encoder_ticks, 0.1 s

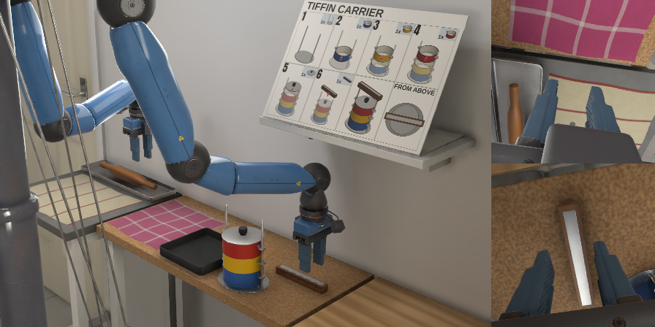R joints 27 13 69 0 -82 -115, 462 -409 65, 0 0 -100, -100 3 0, 42. L joints 6 7 98 0 -106 -101, 477 255 186, 0 0 -100, -100 9 0, 32. Torso joints 830. Base. Camera -792 -1335 876, 69 64 -34, 68 -74 0
2352,2194,2836,2047,1117,739,42,2114,2132,3167,2048,845,901,32,830,0,0,2048

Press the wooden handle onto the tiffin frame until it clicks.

2324,2191,2790,2047,1164,767,42,2113,2132,3166,2048,845,901,32,830,0,0,2048
